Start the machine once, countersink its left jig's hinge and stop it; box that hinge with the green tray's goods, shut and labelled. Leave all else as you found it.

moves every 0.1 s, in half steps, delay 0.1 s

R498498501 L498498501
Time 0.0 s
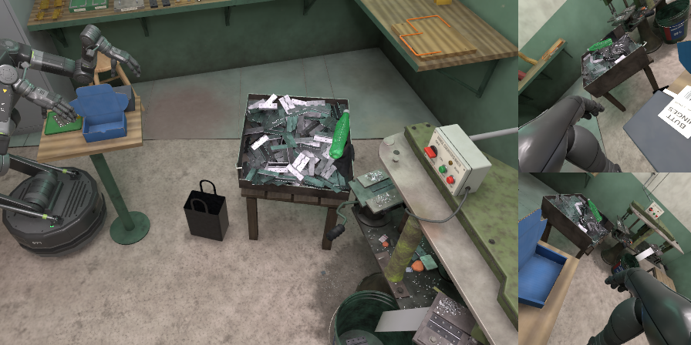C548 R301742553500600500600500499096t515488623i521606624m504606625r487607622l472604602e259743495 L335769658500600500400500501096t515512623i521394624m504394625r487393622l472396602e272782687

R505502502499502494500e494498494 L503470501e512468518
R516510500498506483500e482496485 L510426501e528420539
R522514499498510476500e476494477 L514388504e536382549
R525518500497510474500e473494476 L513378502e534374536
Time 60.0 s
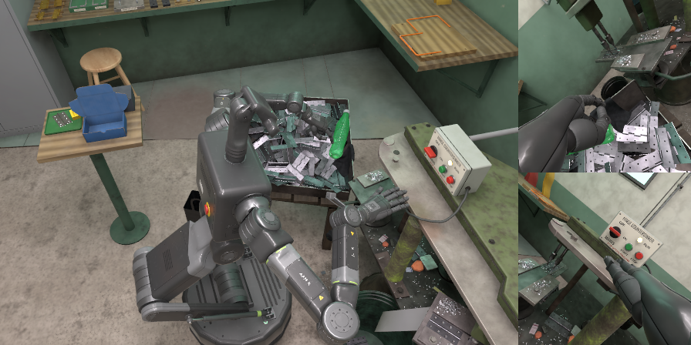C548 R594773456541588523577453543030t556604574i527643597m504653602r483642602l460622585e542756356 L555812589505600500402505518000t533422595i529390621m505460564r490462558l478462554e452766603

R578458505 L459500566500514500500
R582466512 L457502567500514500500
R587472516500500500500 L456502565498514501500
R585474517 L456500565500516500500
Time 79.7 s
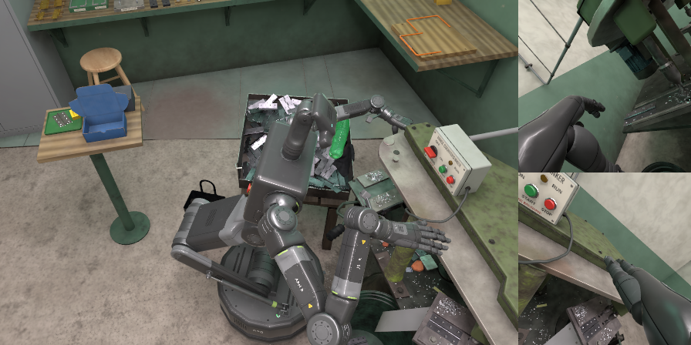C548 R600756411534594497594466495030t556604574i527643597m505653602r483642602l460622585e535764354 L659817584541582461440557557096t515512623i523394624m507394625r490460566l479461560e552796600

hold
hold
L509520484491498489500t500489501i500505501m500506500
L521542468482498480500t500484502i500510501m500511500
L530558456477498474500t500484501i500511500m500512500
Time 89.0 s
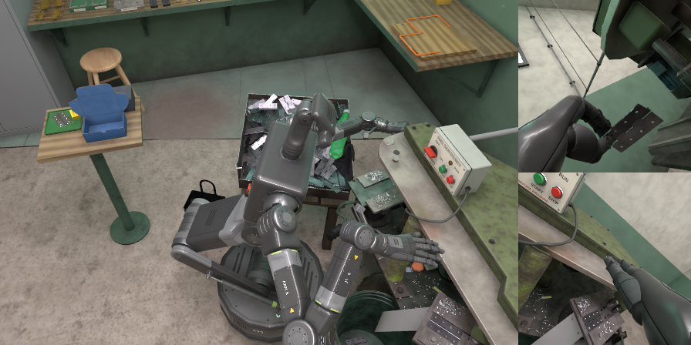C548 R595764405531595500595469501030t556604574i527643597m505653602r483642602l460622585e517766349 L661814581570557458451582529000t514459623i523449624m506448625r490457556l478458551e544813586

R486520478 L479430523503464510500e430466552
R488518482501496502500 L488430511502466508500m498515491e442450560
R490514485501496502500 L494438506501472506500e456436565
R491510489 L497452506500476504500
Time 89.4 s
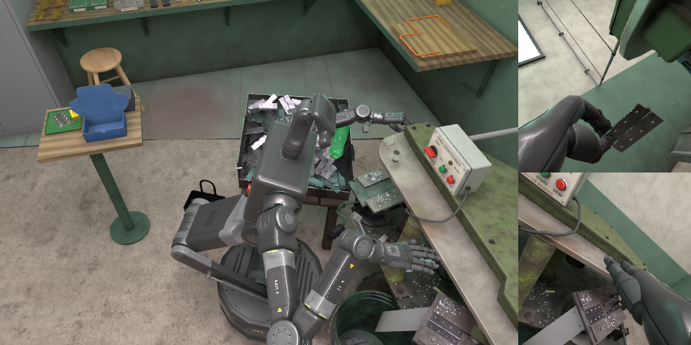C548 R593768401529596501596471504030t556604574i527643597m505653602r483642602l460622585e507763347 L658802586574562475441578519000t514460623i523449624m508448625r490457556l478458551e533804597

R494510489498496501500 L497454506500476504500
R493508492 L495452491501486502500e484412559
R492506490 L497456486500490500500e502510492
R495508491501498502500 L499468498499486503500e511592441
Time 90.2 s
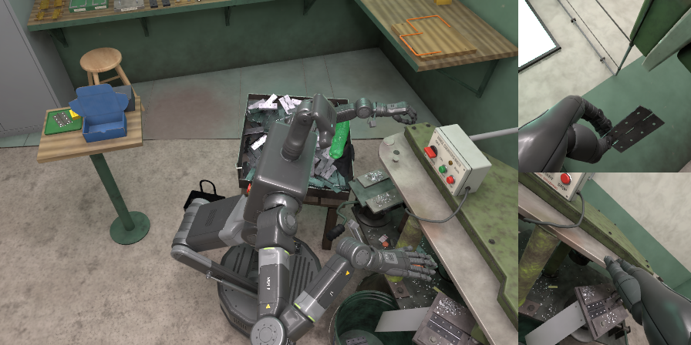C548 R590771398528596502596472507030t556604574i527643597m505653602r483642602l460622585e497757347 L657787587575566493434575505000t514460623i524449624m508448625r490457556l478458551e534804597

R489516483501496502500 L499428503502468508500
R488520479501496502500 L497410504502460508500
R487522480501494502500 L497408504502458508500
R491514484 L497434504501470506500
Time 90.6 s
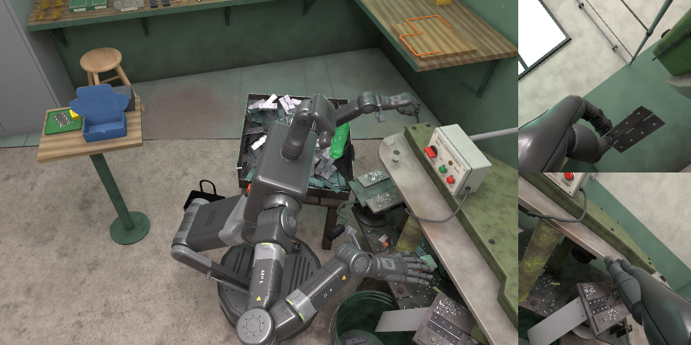C548 R588776394526596503596474511030t556604574i527643597m505653602r483642602l460622585e487744348 L657771588570570512431571488000t514460623i524449624m508448625r490457556l478458551e548808591

L497466504i496510496m496516490
R499500498500500500500 L499494503
L500498500500500500500
hold
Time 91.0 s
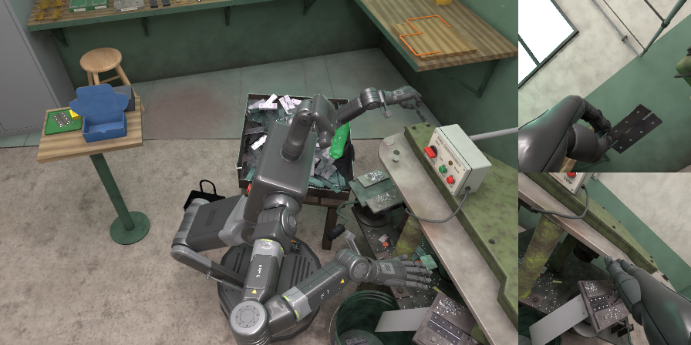C548 R588776394526596503596474511030t556604574i527643597m505653602r483642602l460622585e485740349 L657769588569571514431571486000t514459623i522448625m507448625r490457556l478458551e552807591

hold
hold
L498498501
R498490501e500494500 L498490501e502496495
R496476502e500488500 L496474502e502484492
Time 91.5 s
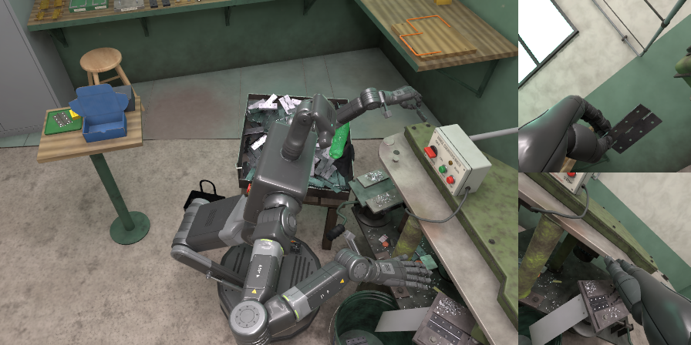C548 R588776394526596503596474511030t556604574i527643597m505653602r483642602l460622585e485740349 L657769588569571514430571486000t514459623i522448625m507448625r490457556l478458551e552807591

R496460500499500498500e501486497 L496456500499500498500e501468490
R496448500e505490497 L496446500e499454494
R498438501e510498497 L497436499e502446495
R498440501e512500498 L497440499e502446495
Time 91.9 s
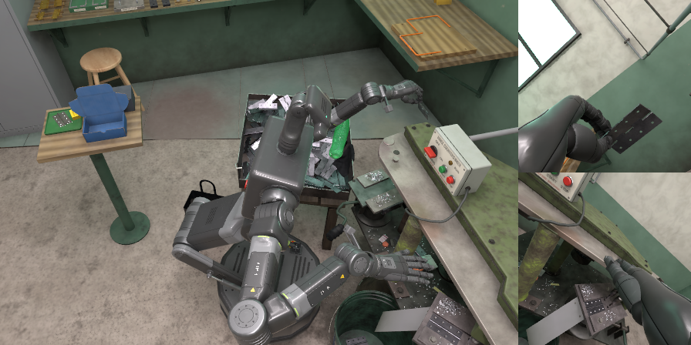C548 R587766394527596503596473511030t556604574i527643597m505653602r483642602l460622585e485738348 L656759589570570514431571486000t514459623i522448625m507449625r490457556l478458551e552799589

R500446500e512496500 L500448500e499450494
R499456498e508490502 L500456500e496454493
R502456499e506486503 L500456500e496454493
R500454500e506482503 L499454498e496454493
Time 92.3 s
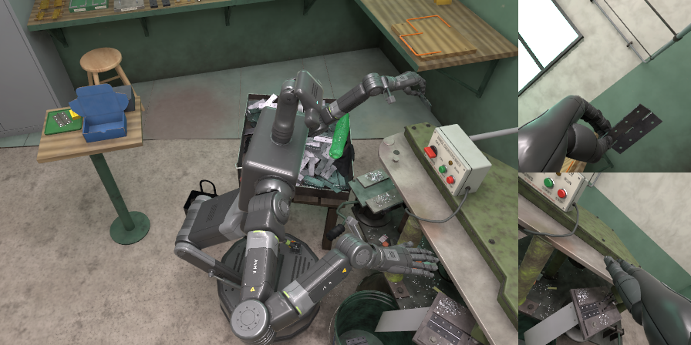C548 R587756394527596503596473511030t556604574i527643597m505653602r483642602l460622585e487736348 L656750589570570514431571486000t514459623i522448625m507449625r490457556l478458551e552789588

R500456500e506478503 L500456500e496454493
R500458500e505476504 L500456500e496454493
R502458499e505474504 L502456499e496454493
R502458499e505472504 L502458499e498454492
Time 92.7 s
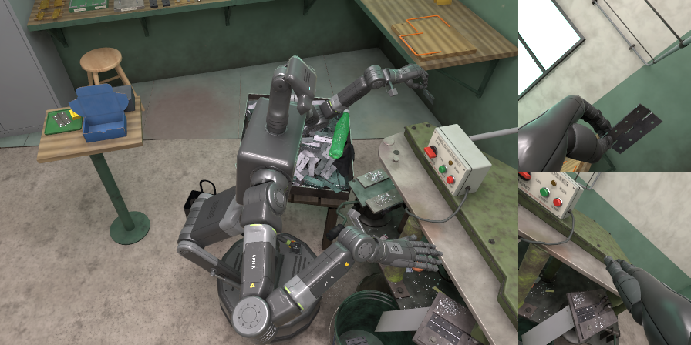C548 R587748394527596503596473511030t556604574i527643597m505653602r483642602l460622585e488732349 L656741588570570514431571486000t514459623i522448625m507449625r490457556l478458551e551780587

R502466499501500502500e503470505 L502466499e494458489
R500480500e500476504 L502478499t504476489m498516489e492470490
R500494500 L502494499501500502500e494486494
hold
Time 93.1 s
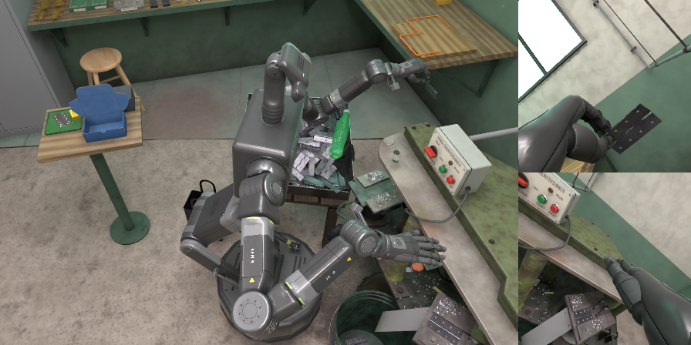C548 R588744394526597503596474511030t556604574i527643597m505653602r483642602l460622585e488727350 L657737588569571514430571486000t514460623i522448625m506449624r490457556l478458551e550774585

hold
hold
hold
hold
B496496503
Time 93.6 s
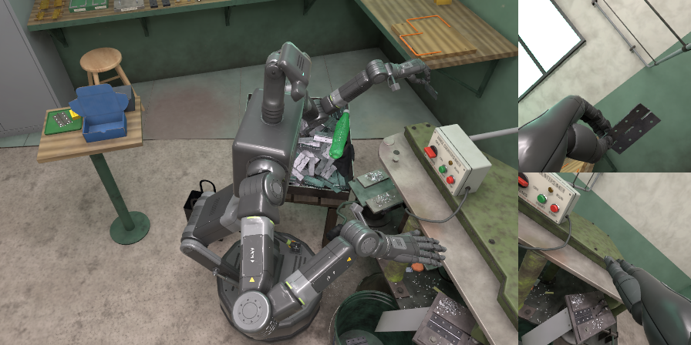C548 R588744394526597503596474511030t556604574i527643597m505653602r483642602l460622585e488728350 L657737588569571514430570486000t514460623i522448625m506449624r490457556l478458551e550774585

B489489509
B480479517
B472470524
B465462530
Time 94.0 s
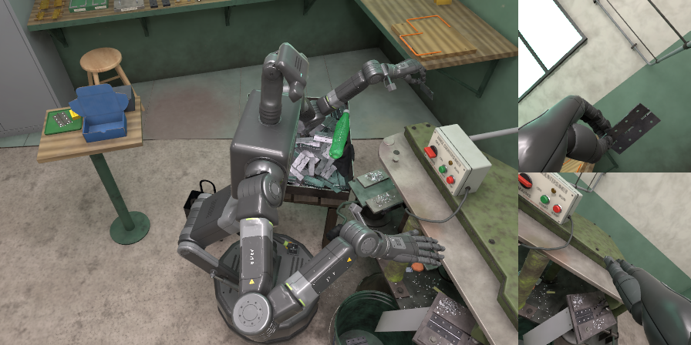C548 R585744394525597504596474514030t556604574i527643597m505653602r483642602l460622585e485727344 L648738590568571516431570484000t514460623i522448625m506449624r490457556l478458551e537774582

B460456535
B456452538
B455450539
B454449540
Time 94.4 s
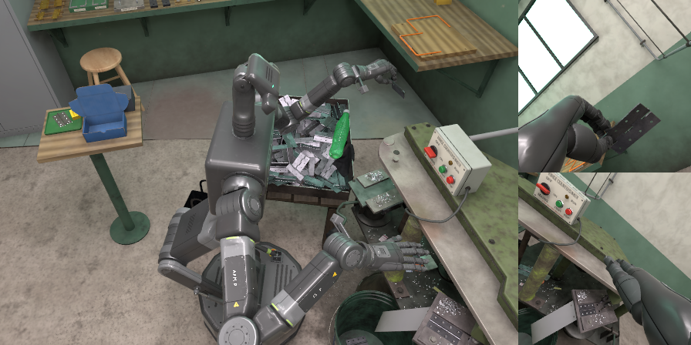C548 R573744388525597506594474523030t556604574i527643597m505653602r483642602l460622585e479727329 L616737589567571523433570477000t514460623i522448625m506449624r490457556l478458551e506774570

B455451539
B458454537
B463459532
B469465528
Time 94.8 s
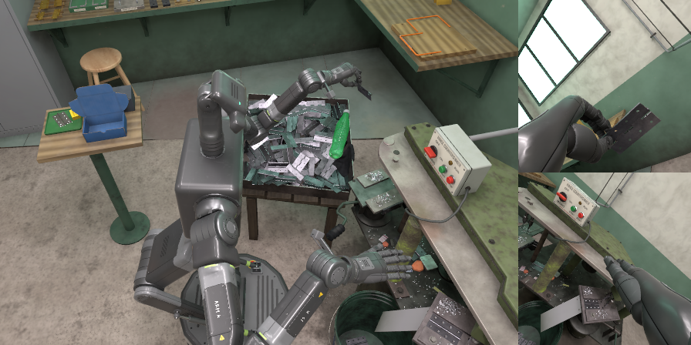C548 R561743381525596509590474534030t556604574i527643597m505653602r483642602l460622585e475728312 L581737586564571530436571470000t514460623i522448625m506449624r490457556l478458551e476774556

B476474521
B484484514
B492493506
Lt503476489i498511494 B498500504
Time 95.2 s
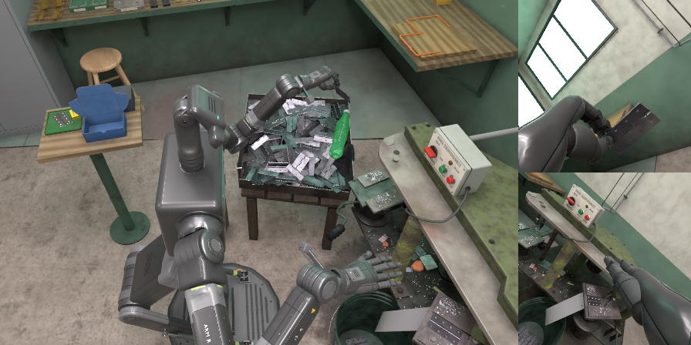C548 R556744376524596511588474538030t556604574i527643597m505653602r483642602l460622585e474728306 L565737582562571534438571467000t514460623i522448625m506449624r490457556l478458551e464774549

B499504508
B497507515
B494509522
B493512528
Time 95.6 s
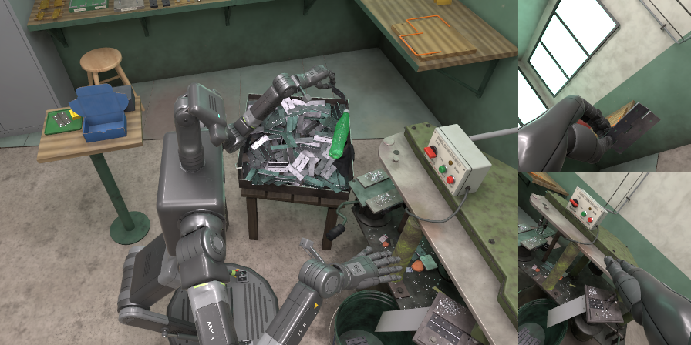C548 R557744382523597511587474541030t556604574i527643597m505653602r483642602l460622585e477727309 L561737588561571536438570465000t513460623i522448624m506449624r490457556l478458551e459774552

B491515535
B490518541
B488520547
B487522554
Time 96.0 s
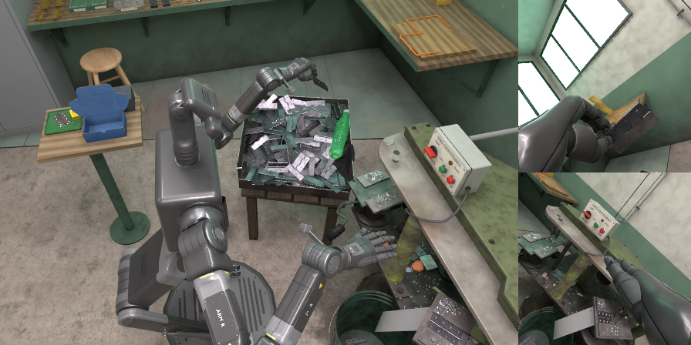C548 R558744400522597514583474550030t556604574i527643597m505653602r483642602l460622585e487727320 L540737605557571542442571459000t513460623i522448624m506449624r490457556l478458551e442774559

B485524559
B483526564
B482529568
B481530573
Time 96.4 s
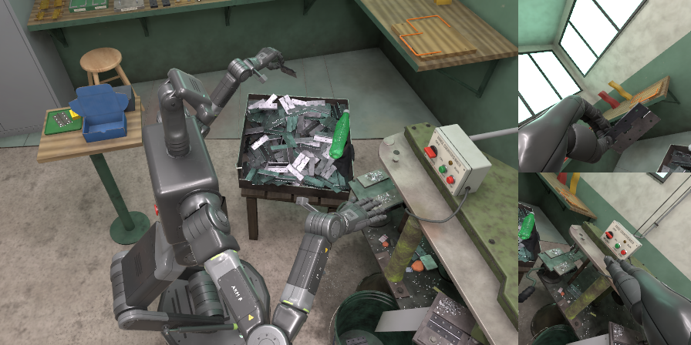C548 R556744429520597517573474563030t556604574i527643597m505653602r483642602l460622585e500728340 L503737629549571551450570449000t513460623i522448624m506449624r490457556l478458551e413774566

B480532577
B479533580
B478535583
B478535585
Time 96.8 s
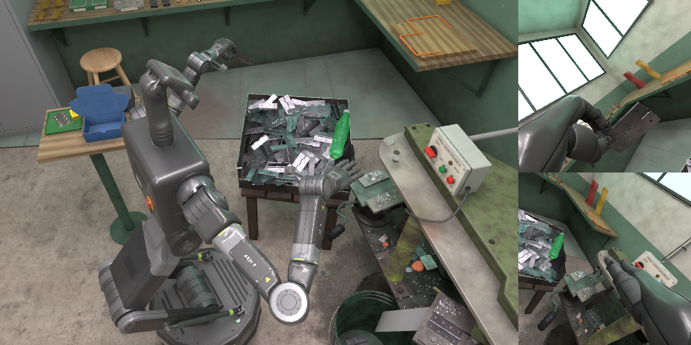C548 R544744472515597522555474579030t556604574i527643597m505653602r483642602l460622585e512728367 L443737651535571561464570439000t513460623i522448624m506449624r490457556l478458551e375774569

B477536587
B476536589
B476537590
B476537590
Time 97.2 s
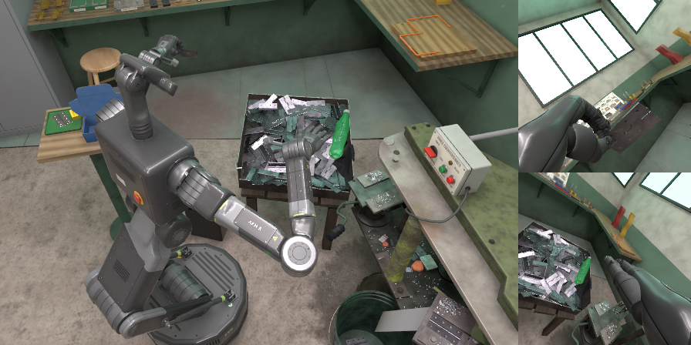C548 R525744505510597524536474590030t556604574i527643597m505653602r483642602l460622585e517728400 L387738658520571567479570432000t513460623i522448624m506449624r490457556l478458551e334774561

Lt502476489i499511495 B476537590
B476536589
B476536589
B477536588
